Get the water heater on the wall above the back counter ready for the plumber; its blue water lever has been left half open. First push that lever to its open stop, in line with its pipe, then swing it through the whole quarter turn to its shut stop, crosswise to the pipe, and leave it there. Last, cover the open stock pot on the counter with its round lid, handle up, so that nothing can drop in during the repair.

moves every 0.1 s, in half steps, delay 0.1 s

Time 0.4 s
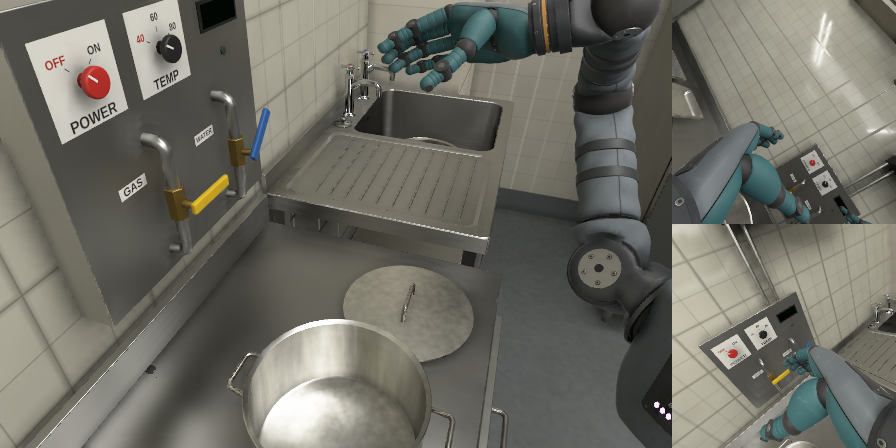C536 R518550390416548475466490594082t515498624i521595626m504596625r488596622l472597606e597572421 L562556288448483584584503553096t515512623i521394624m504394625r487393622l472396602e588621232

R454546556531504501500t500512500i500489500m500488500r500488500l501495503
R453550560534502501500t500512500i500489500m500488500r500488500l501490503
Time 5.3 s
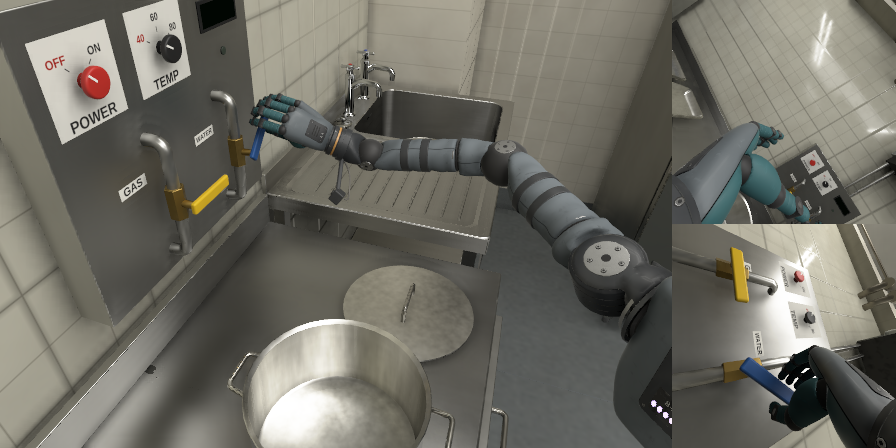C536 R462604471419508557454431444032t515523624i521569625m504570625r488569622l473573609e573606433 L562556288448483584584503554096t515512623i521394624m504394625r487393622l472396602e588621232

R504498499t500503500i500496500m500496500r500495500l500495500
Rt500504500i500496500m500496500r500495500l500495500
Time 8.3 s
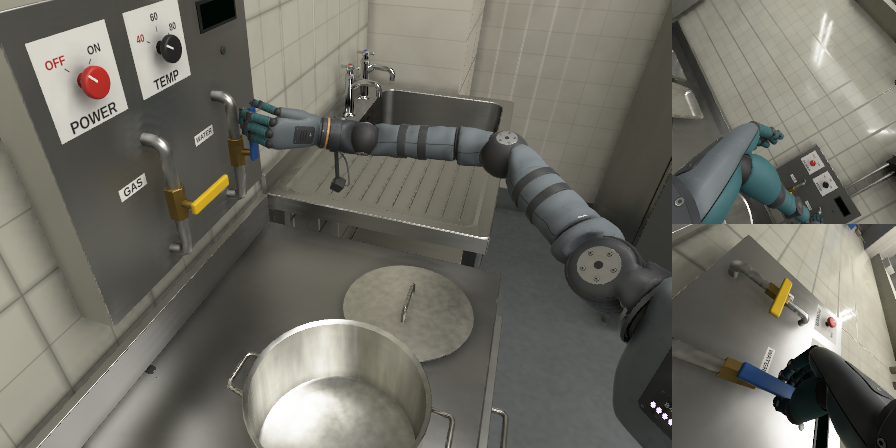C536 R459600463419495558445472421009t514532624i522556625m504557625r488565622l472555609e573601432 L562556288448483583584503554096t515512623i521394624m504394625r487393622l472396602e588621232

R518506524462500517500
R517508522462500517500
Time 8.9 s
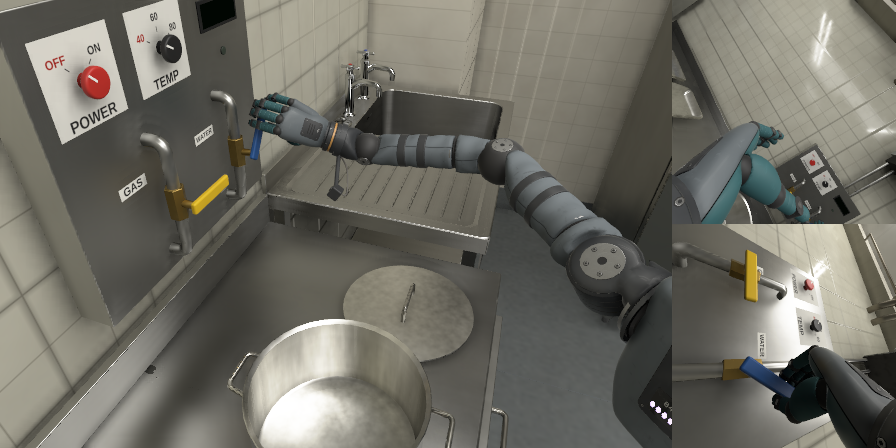C536 R461603470419507558453435440009t516533624i521557625m503557625r488564621l472555609e573605432 L562556288448483584584503553096t515512623i521394624m504394625r487393622l472396602e588621232

R513516513463500514500
R514518512461500515500
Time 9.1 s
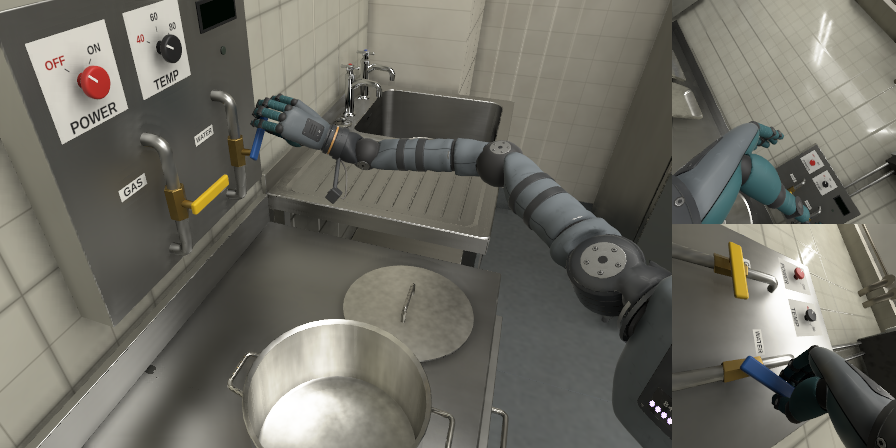C536 R462605472418511556456425450009t516533624i521557625m503557625r487564621l472555609e573606432 L562556288448483584584503553096t515512623i521394624m504394625r487393622l472396602e588621232

R513520510462502517500
R513520510464502515500 L504500499
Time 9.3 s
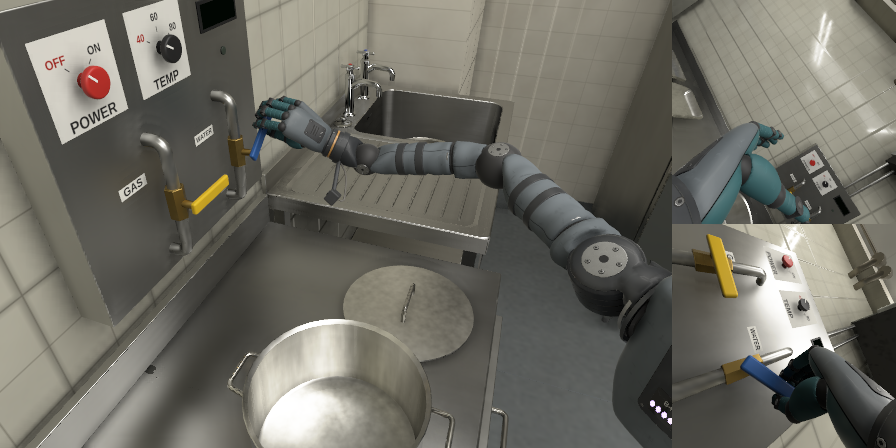C536 R462607474418514555460417461009t516533624i521557625m503557625r487564621l472555609e572607432 L562556288448483584584503553096t515512623i521394624m504394625r487393622l472396602e588621232

R512522509463500514500
R512522506463500514500
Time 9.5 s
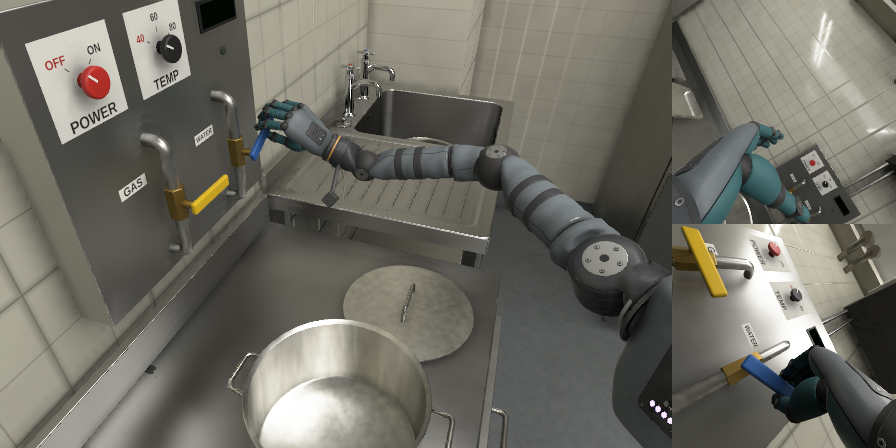C536 R463609475417517553465410473009t517533624i521557625m503557625r487563621l472555609e572608432 L562556288448483584584503554096t515512623i521394624m504394625r487393622l472396602e588621232

R511524504464500515500
R508524501465502514500
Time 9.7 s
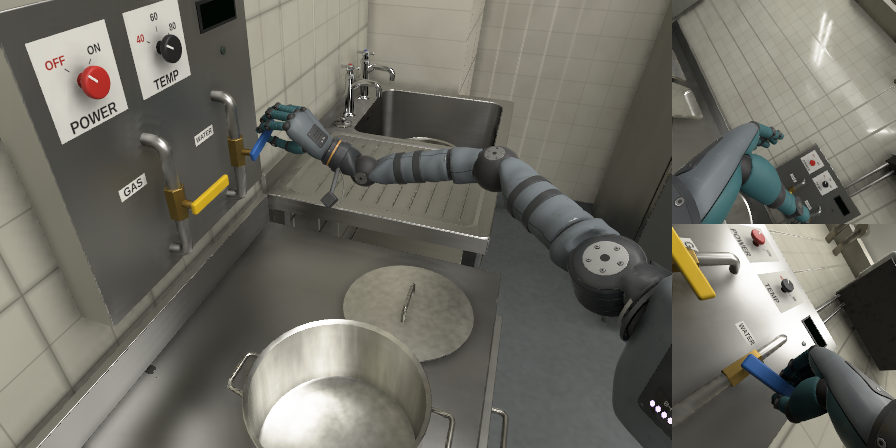C536 R463612475416520550470406485009t517534624i521557625m503557625r487563621l472555609e571609432 L562556288448483584584503554096t515512623i521394624m504394625r487393622l472396602e588621232

R509522498467502513500
R509520498471500512500t504518493i499486494
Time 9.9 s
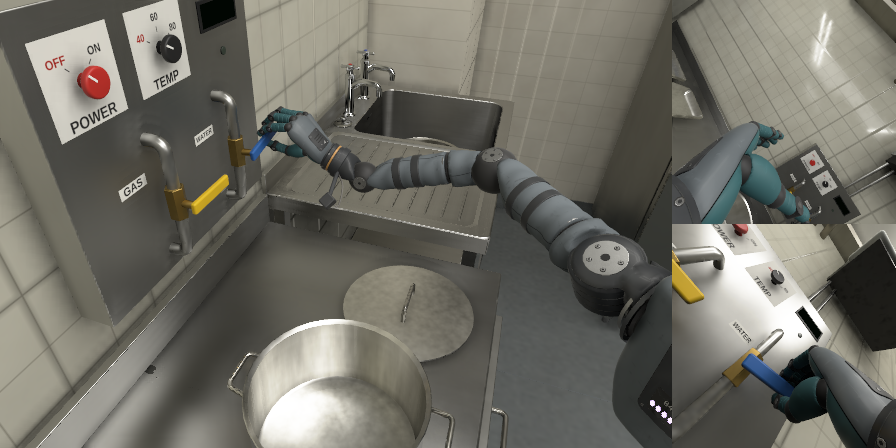C536 R463614476415522548474404497009t517534624i521557625m503557625r487563621l472555609e571609432 L562556288448483584584503553096t515512623i521394624m504394625r487393622l472396602e588621232

R508518497476500508500
R506512495482500506500
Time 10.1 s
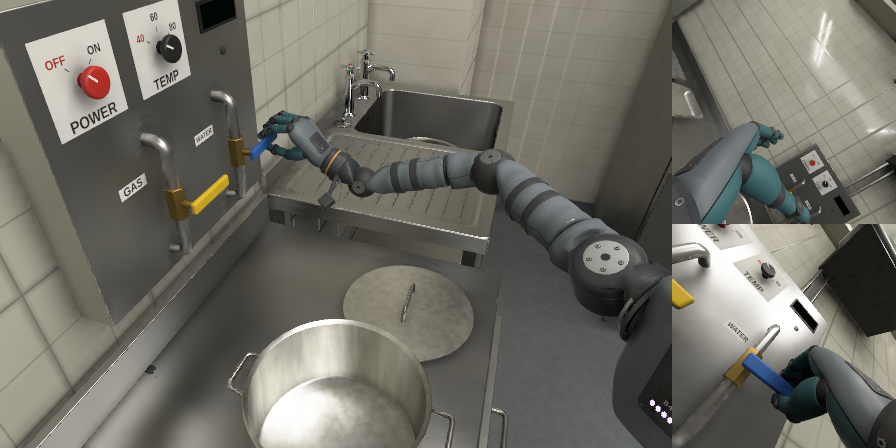C536 R463616476414523546477403506008t517534624i520558625m503557625r487563621l472555609e571610432 L562556288448483584584503553096t515512623i521394624m504394625r487393622l472396602e588621232

R506508495
hold
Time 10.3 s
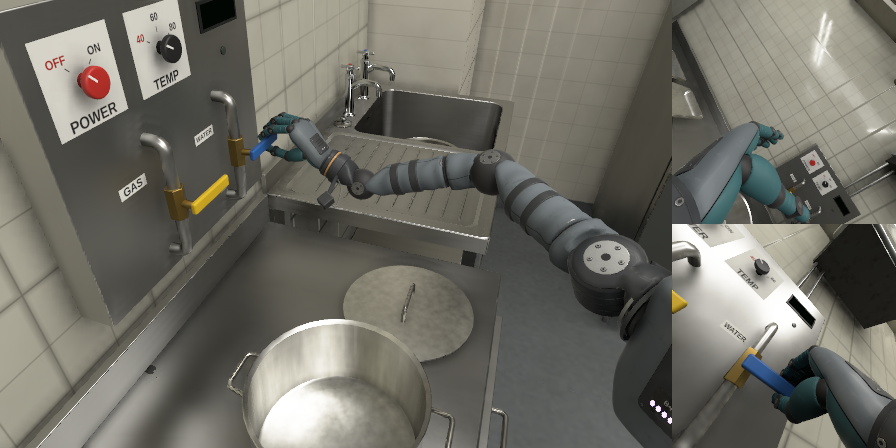C536 R463616476414523545479403509008t517534624i520558625m503557625r487564621l472555609e570610432 L562556288448483584584503554096t515512623i521394624m504394625r487393622l472396602e588621232

hold
R508500497t502509497i500492497m501497498r500497499
R510494497t500501500i500499500m500499500r500499500
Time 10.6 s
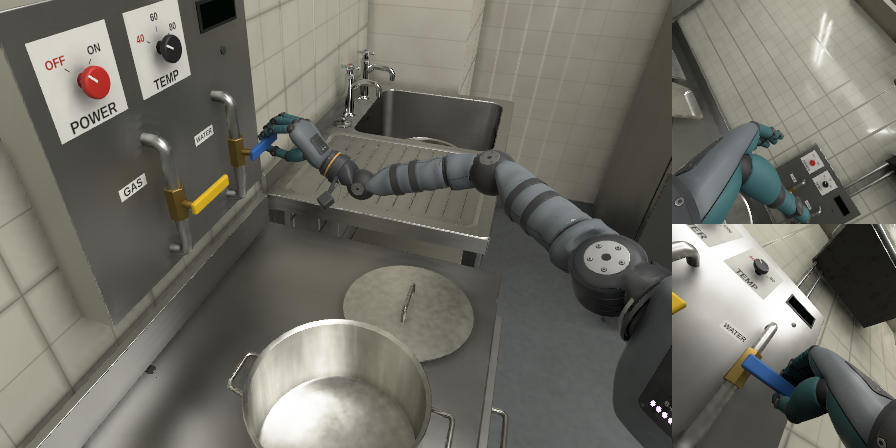C536 R463616476414523545478403509008t517534624i520558625m503557625r487564621l472555609e570610432 L562556288448483583584503554096t515512623i521394624m504394625r487393622l472396602e588621232

R514494495t500499500i500501500m500501500r500501500l500501500
R519494492t500499500i500501500m500502500r500502500l500502500
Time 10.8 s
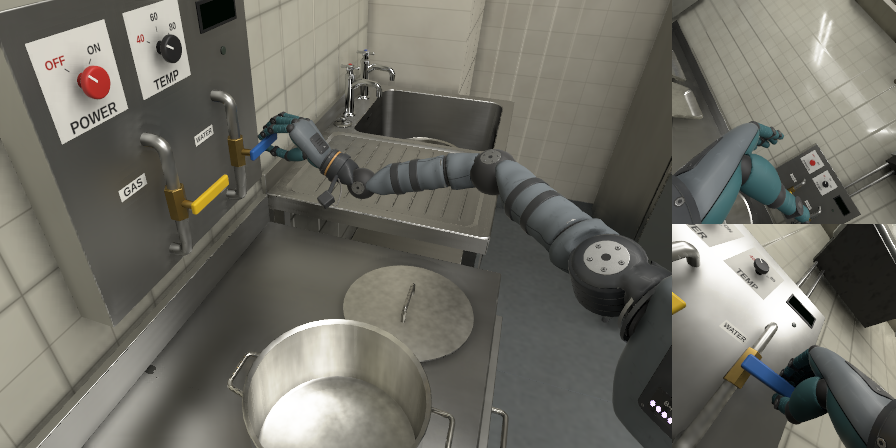C536 R463615476414524545478403509011t516532624i521559625m504558625r487565622l472555609e571609432 L562556288448483584584503553096t515512623i521394624m504394625r487393622l472396602e588621232

R536494487500500503500t501499499i500501499m500502499r500502500l500503500
R555498480t500499499i500501499m500501498r500502500l500503500
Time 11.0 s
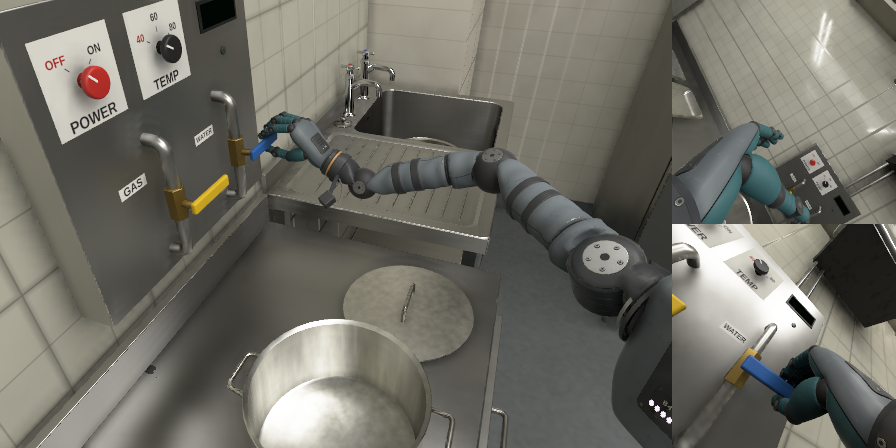C536 R464615475414524544478403510017t516531624i521563626m503562627r487566622l472556609e574608433 L562556288448483584584503553096t515512623i521394624m504394625r487393622l472396602e588621232

R571510470497506500500t500493500i499504499m500505498r500507500l500510500
R570532463495510494500t499487501i500512500m500512499r500511500l500516501 L506500498
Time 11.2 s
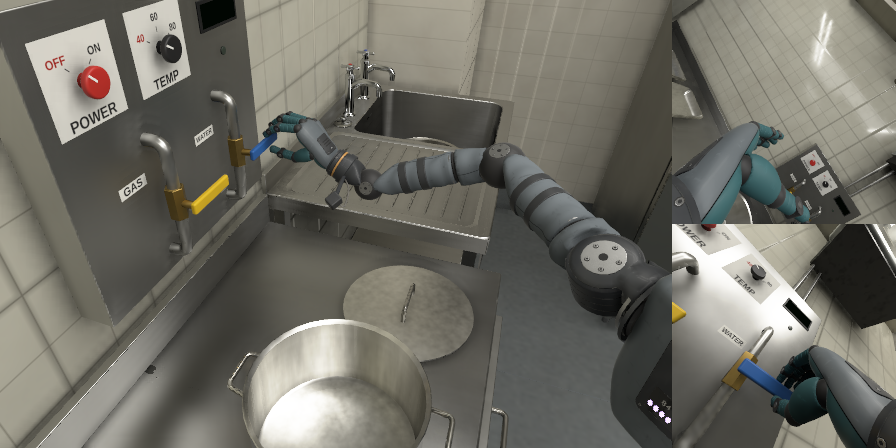C536 R471615472414523545479403509017t516530623i521563625m503562625r487568622l472558609e580604434 L562556288448483584584503553096t515512623i521394624m504394625r487393622l472396602e588621232

R558556460491510485500t499489501r500510500
R550576456489510476500r500505500l500512500
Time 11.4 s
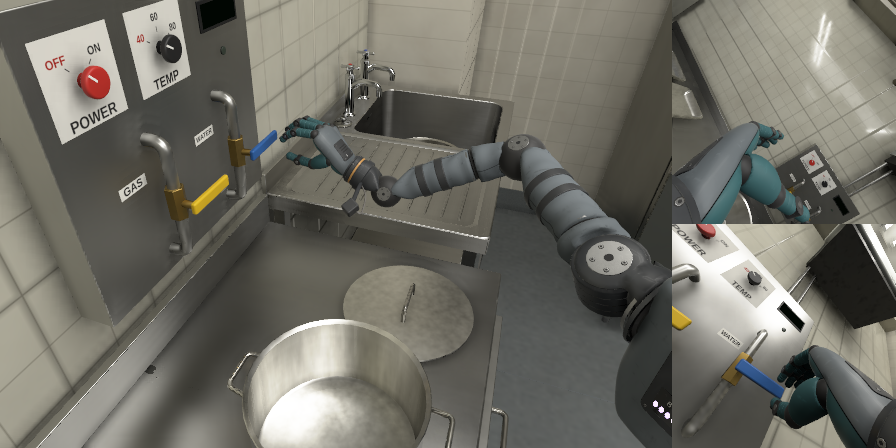C536 R479619468416527548476404512035t516522624i521572625m503572625r487575622l472569609e585602434 L563556288448483584584503553096t515512623i521394624m504394625r487393622l472396602e588621232

R548582455487510470500m501502500r501500500
R554580456487508467500r500498500
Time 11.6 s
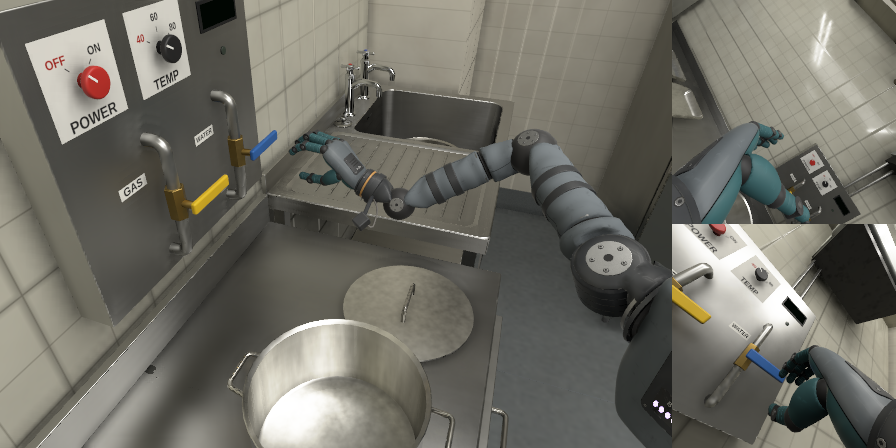C536 R484628463421537549467407518042t515519624i521575626m503575625r487578622l472576609e588600434 L562556288448483584584503553096t515512623i521394624m504394625r487393622l472396602e588621232

R561576455486504465500r500498500l501501500
R565572457486504465500
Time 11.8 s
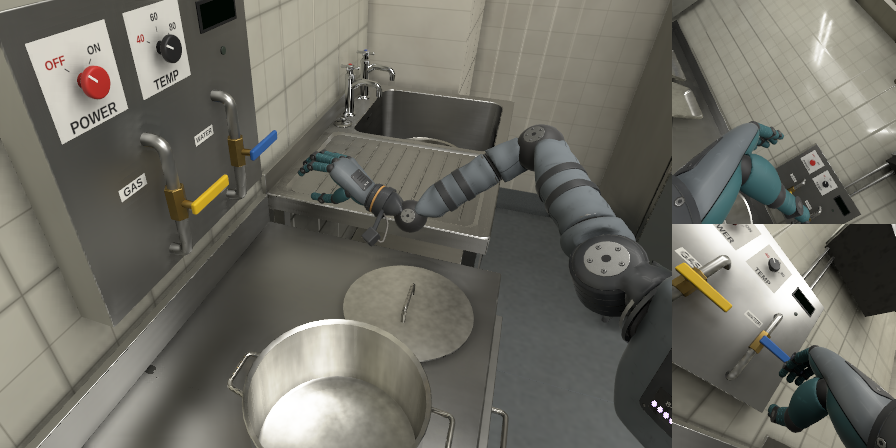C536 R490637458428549549457413523042t515518624i521576626m504575625r488577622l472578609e591597434 L562556288448483584584503553096t515512623i521394624m504394625r487393622l472396602e588621232

R568568457489502466500
R571564458487500467500
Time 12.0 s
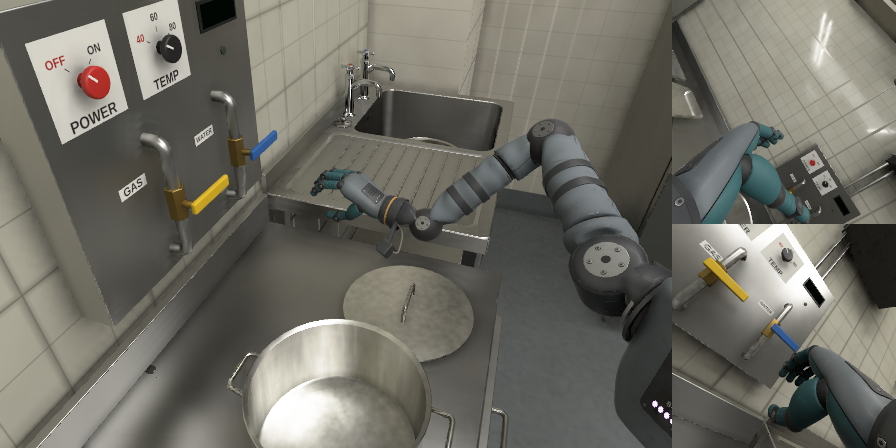C536 R497645453436560547446420528042t515518624i521576626m504575625r487576622l473578609e594594433 L562556288448483584584503553096t515512623i521394624m504394625r487393622l472396602e588621232

R575560460487500467500
R579556462488500469500
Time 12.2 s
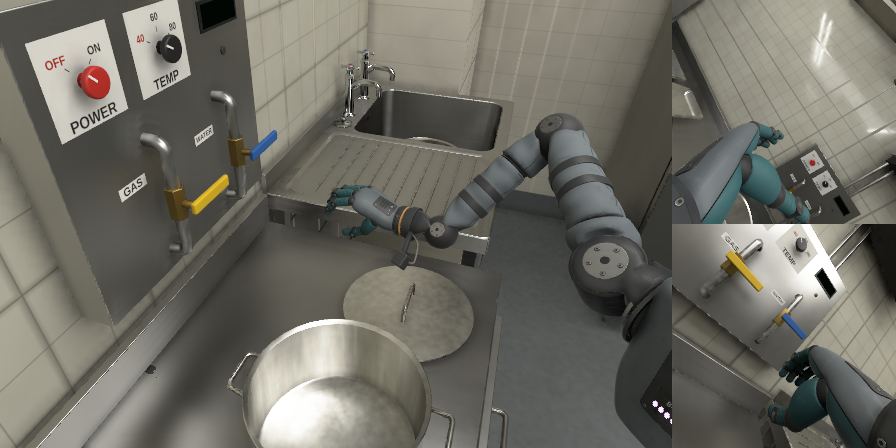C536 R505653449444570544437429531042t515518624i521576626m504575625r487576622l473578609e597591432 L562556288448483584584503553096t515512623i521394624m504394625r487393622l472396602e588621232

R580552463488498471500
R583550463486498473500
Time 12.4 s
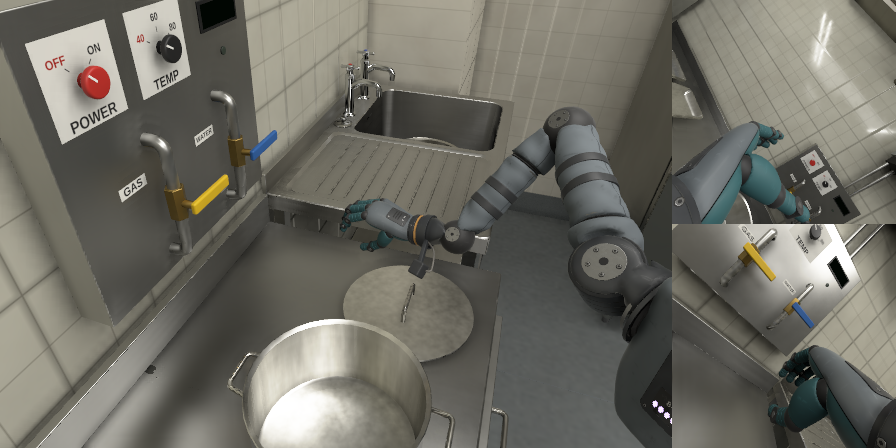C536 R514659445452578541429438534042t515518624i521576626m504575625r487576622l473578609e599588430 L562556288448483584584503553096t515512623i521394624m504394625r487393622l472396602e588621232

R586548464488496474500
R585546467489494476500
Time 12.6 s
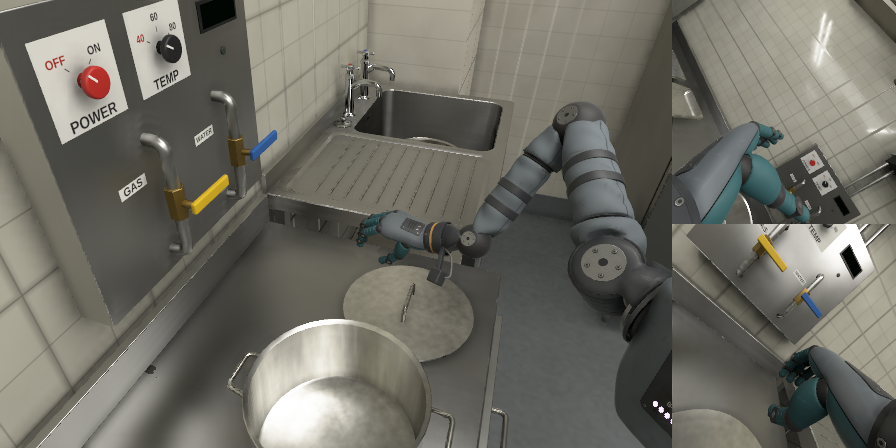C536 R524665440460584536423448536042t515518624i521576626m504575625r487576622l473578609e602585429 L562556288448483584584503553096t515512623i521394624m504394625r487393622l472396602e588621232

R582544472487492480500
R574542475486492485500
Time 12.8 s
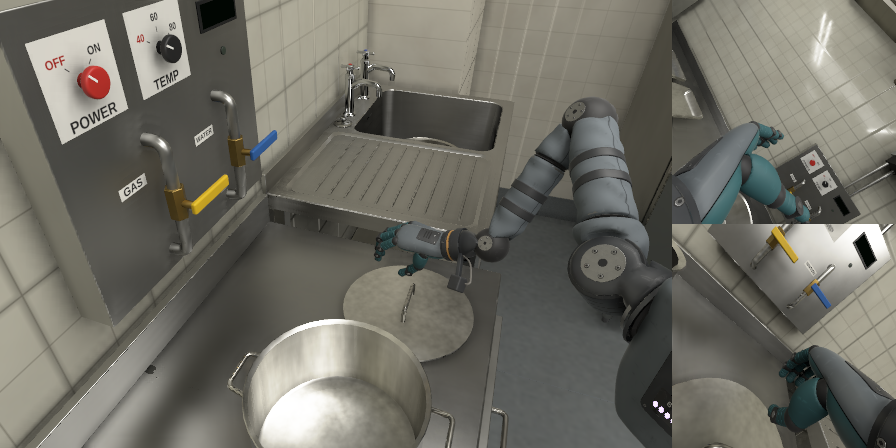C536 R533670437467589532418456536042t515518624i521576626m504575625r487576622l473578609e605584428 L562556288448483584584503553096t515512623i521394624m504394625r487393622l472396602e588621232

R555538486488490491500e510498497
R534534494489490496500e492502503
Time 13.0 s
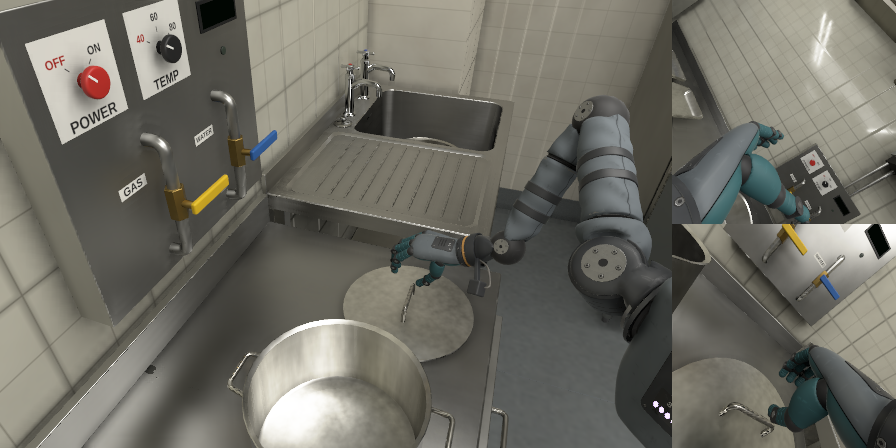C536 R541675434470592526415462535042t515518624i521576626m504575625r487576622l473578609e607584427 L562556288448483584584503553096t515512623i521394624m504394625r487393622l472396602e588621232

R516522498493494498500e492502503
R506506498e498502501
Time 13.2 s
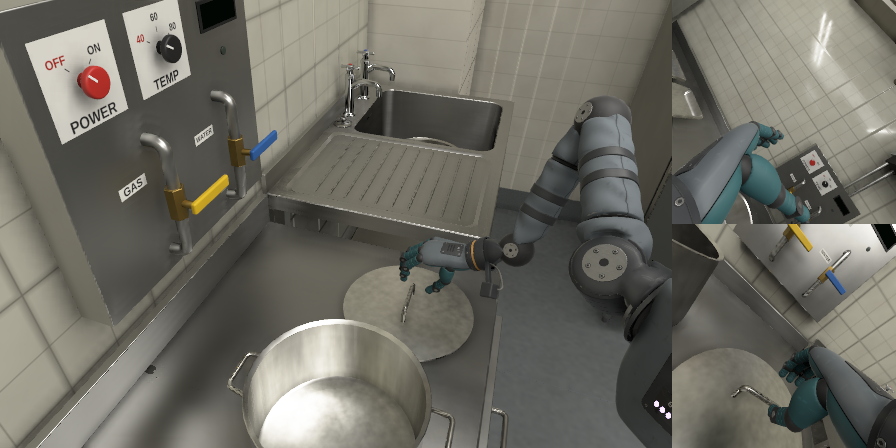C536 R543679434470593522413464534042t515518624i521576626m504575625r487576622l473578609e606584428 L562556288448483584584503553096t515512623i521394624m504394625r487393622l472396602e588621232

Re500498500
hold
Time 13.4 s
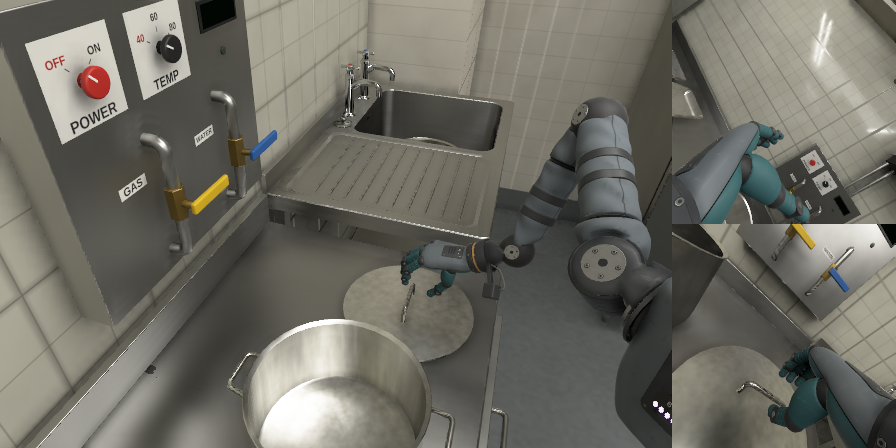C536 R543679434470593521413464533042t515518624i521576626m504575625r487576622l473578609e606584428 L562556288448483584584503553096t515512623i521394624m504394625r487393622l472396602e588621232

R503502500t500503500i500497500m500498501r500497500l500498500
R497516502500496500500t500505500i500495500m500496501r500495500l500495500
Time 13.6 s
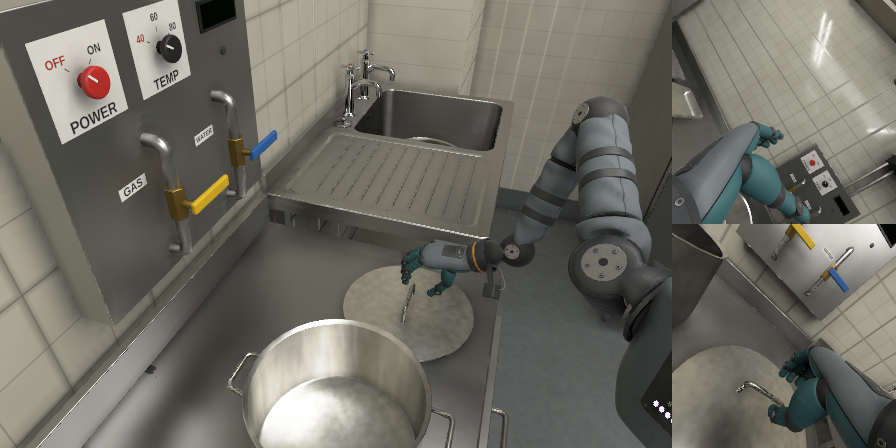C536 R544679434470593521413464533042t515518624i521576626m504575625r487576622l473578609e606584428 L562556288448483584584503553096t515512623i521394624m504394625r487393622l472396602e588621232

R492534506498494501500t500505500i500495500m500495500r500495500
R489544509498494501500t500505500i500495500m500494500r500495500l500495500
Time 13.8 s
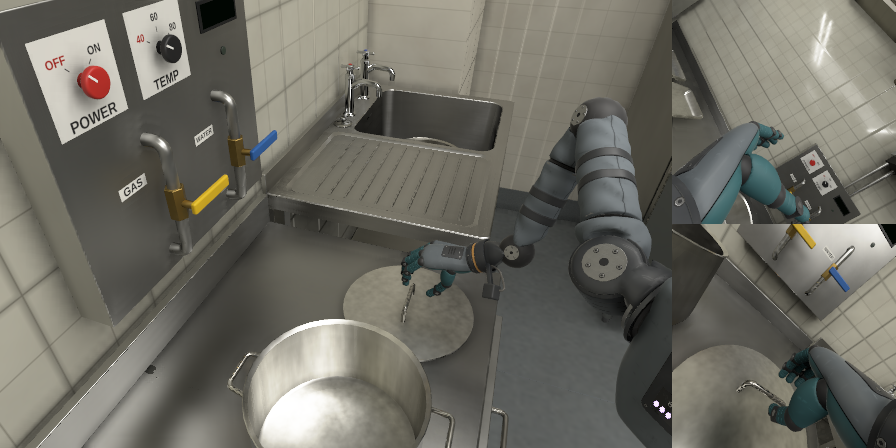C536 R543682434470593521412464532036t515521624i521572626m504572626r487572622l473575609e605588430 L562556288448483584584503553096t515512623i521394624m504394625r487393622l472396602e588621232

R489544509501494502500t500504500i500495500m500494500r500495500l500495500
R492536506t500504500i500494500m500495500r500495500l500495500
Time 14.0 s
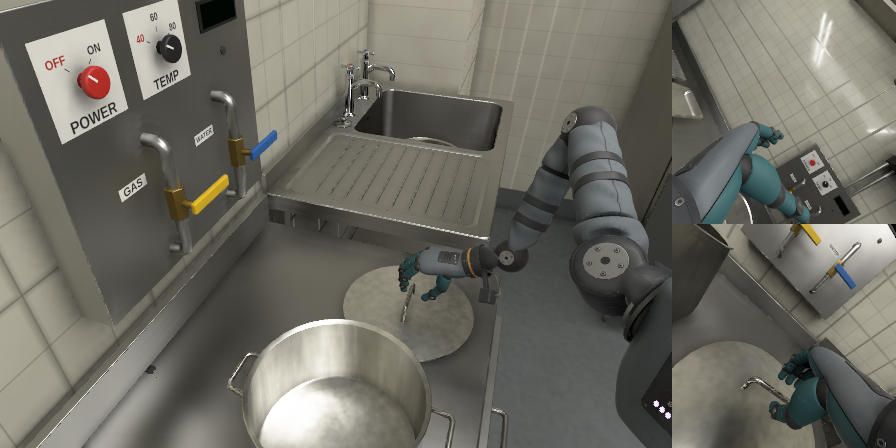C536 R541687435469593520412464530030t515524625i521569626m504569626r487569622l473572609e602593432 L562556288448483584584503553096t515512623i521394624m504394625r487393622l472396602e588621232

R495526504500496500500t500504500i500494500m500494500r500495500l500495500
R498514501t500505500i500494500m500494500r500495500l500495500
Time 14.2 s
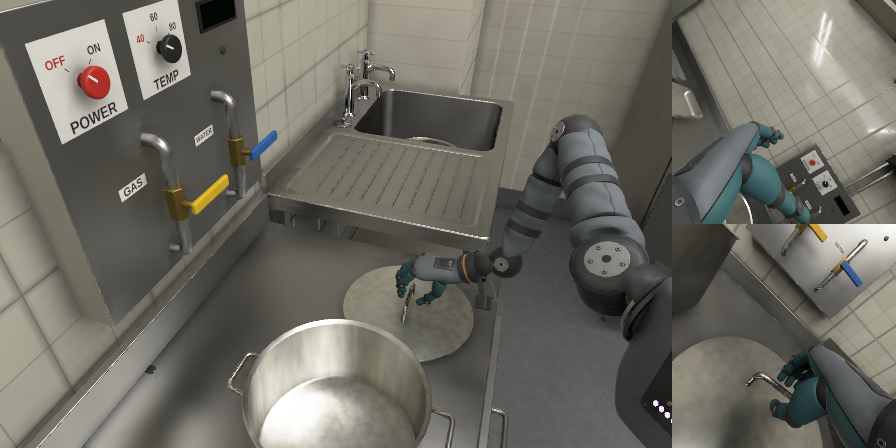C536 R540691436468593520411464529024t516526625i521565626m504566626r487566622l473569609e601595433 L562556288448483584584503553096t515512623i521394624m504394625r487393622l472396602e588621232

Rt499505500i500494500m500494500r500495500l500495500
Rt499505500i500494500m500494500r500495500l500495500
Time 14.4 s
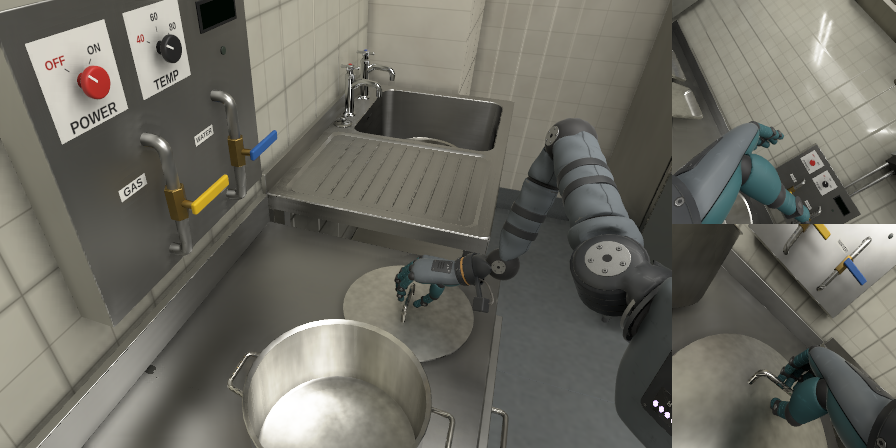C536 R540692436468593519411464528018t516529625i521562626m504562626r487563622l472565609e600596433 L562556288448483584584503553096t515512623i521394624m504394625r487393622l472396602e588621232

Rt500505500i500494500m500494500r500495500l500495500
Rt500505500i500494500m500494500r500495500l500495500
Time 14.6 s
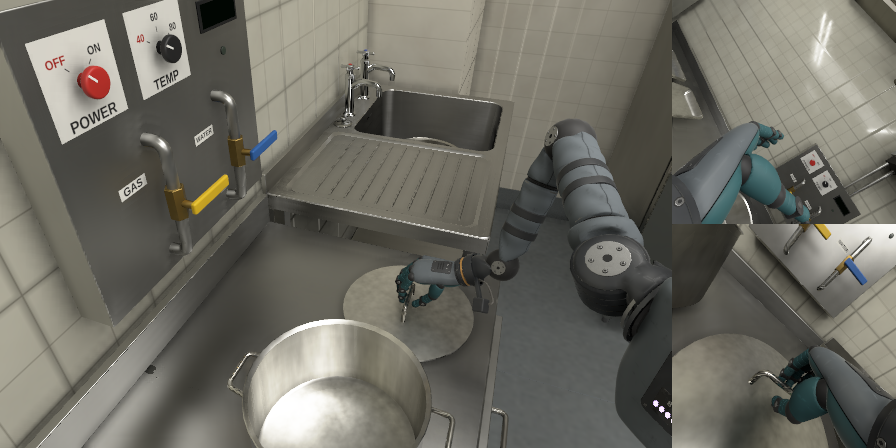C536 R540692436468593519411464528011t515532625i521558626m504558626r487560622l472562609e600596433 L562556288448483584584503553096t515512623i521394624m504394625r487393622l472396602e588621232

Rt500505500i500499500m500494500r500499500l500495500
Rt500505500i500500499m500495499l500495500
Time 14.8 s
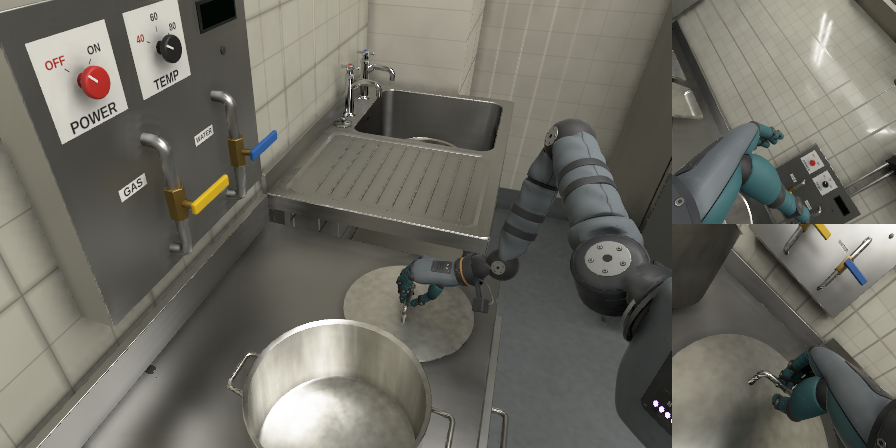C536 R540692436468593519411464528005t515535625i521556626m504554626r487557622l472559609e600596433 L562556288448483584584503554096t515512623i521394624m504394625r487393622l472396602e588621232

Rt500505500l500495500
Rt500506500m500499499
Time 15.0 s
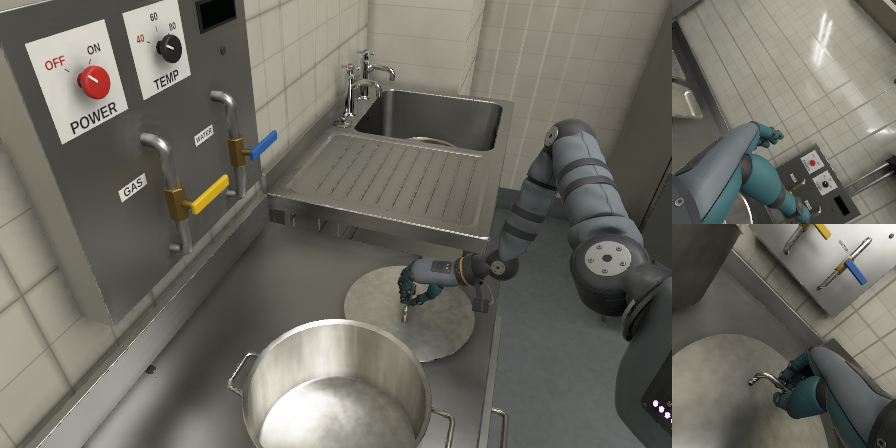C536 R540692436468593519411464528001t515538625i521556625m504552626r487558622l472556609e600596433 L562556288448483584584503554096t515512623i521394624m504394625r487393622l472396602e588621232

Rt500504498i500497499m500498499r500499500l500495500
Rt501512495i500493498m500495498r500498499
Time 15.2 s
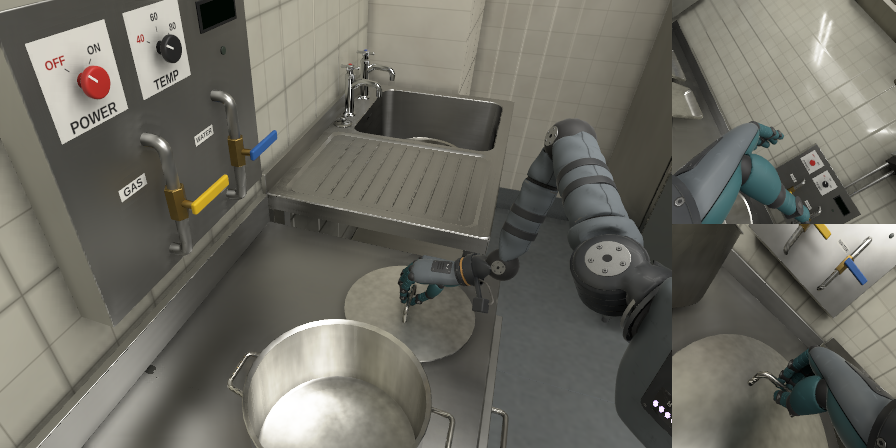C536 R540692436468593519411464528000t515540625i521556625m504552626r487558622l472553609e600596433 L562556288448483584584503553096t515512623i521394624m504394625r487393622l472396602e588621232

R502492499t502519491i499489496m500492496r500497499
R502482499500502500500t502521491i499490496r500497499l501498499
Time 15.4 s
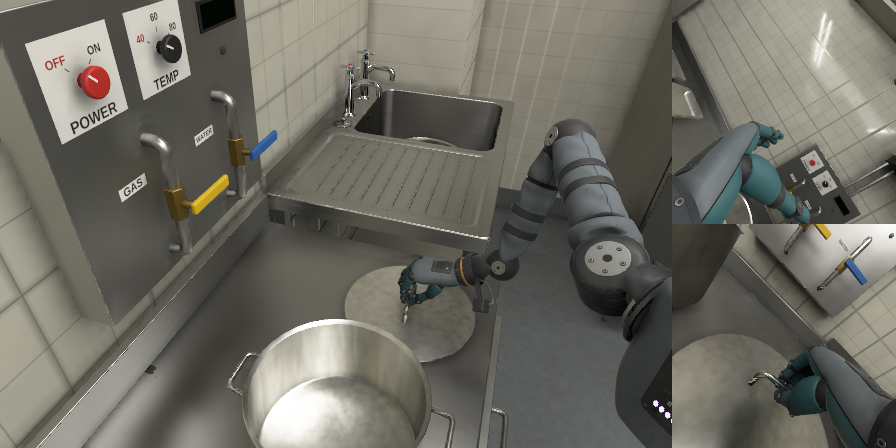C536 R540692436468593519411464528000t515541624i521554625m504551625r487557621l472551610e600596433 L562556288448483584584503553096t515512623i521394624m504394625r487393622l472396602e588621232

R498466501500506500500i499490496l501498499
R494454502500510500500t502518492
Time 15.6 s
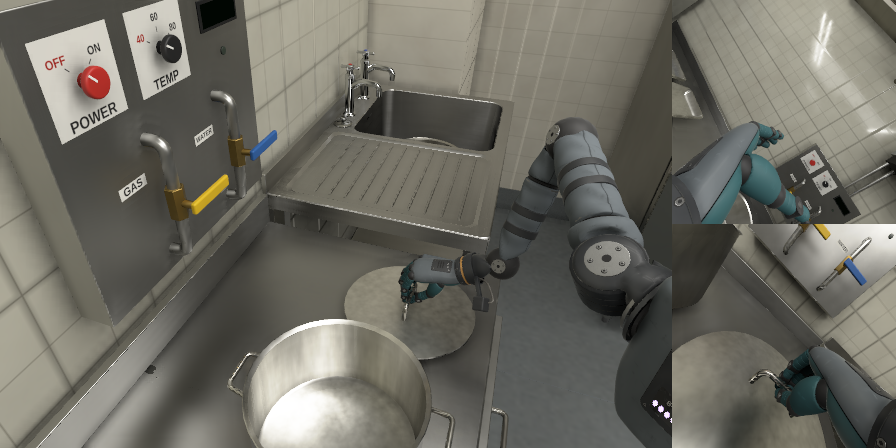C536 R540690436469593519411464529000t515543623i521553624m504550625r487556621l472550609e602593432 L562556288448483584584503553096t515512623i521394624m504394625r487393622l472396602e588621232

R484440505501516502500e502456483
R473430508500522503500r501499500e492452481
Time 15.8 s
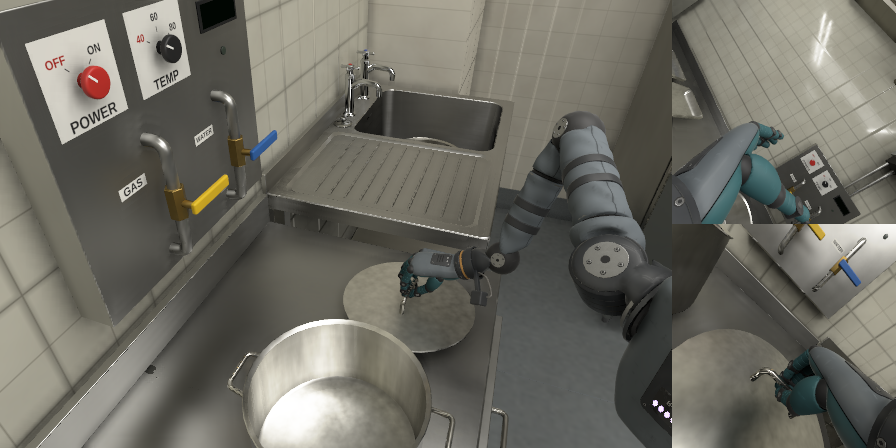C536 R539684437470593521413464533000t515543623i521553625m504550625r487555621l472549609e602588430 L562556288448483584584503553096t515512623i521394624m504394625r487393622l472396602e588621232

R466432511498526501500i499489496
R460438513500526500500
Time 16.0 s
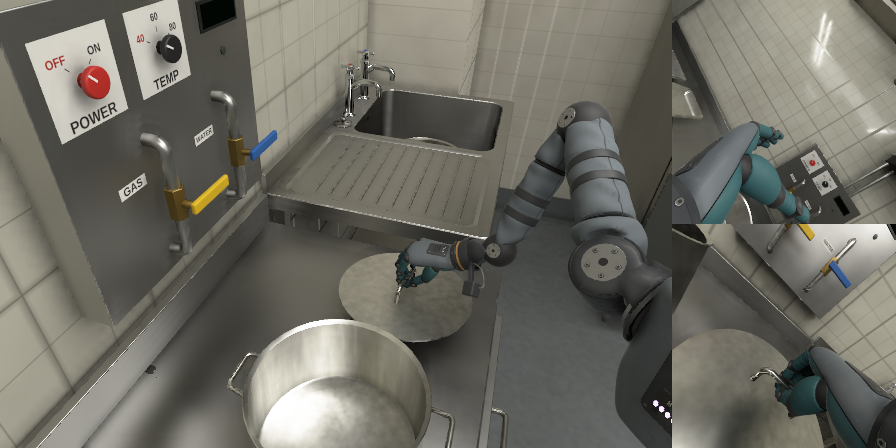C536 R535677438471593523416464541000t516544623i521554625m504550625r488555621l472549609e601583428 L562556288448483583584503554096t515512623i521394624m504394625r487393622l472396602e588621232

R461448512500524500500
R469460509501518502500
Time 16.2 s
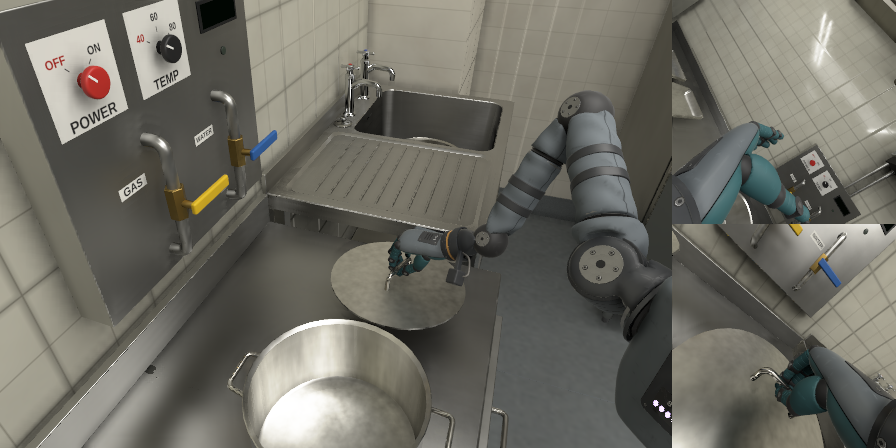C536 R530671440474593526421464549000t515544623i520554625m504550625r488555621l472549609e598579426 L562556288448483583584503554096t515512623i521394624m504394625r487393622l472396602e588621232

R484476505501510502500
hold
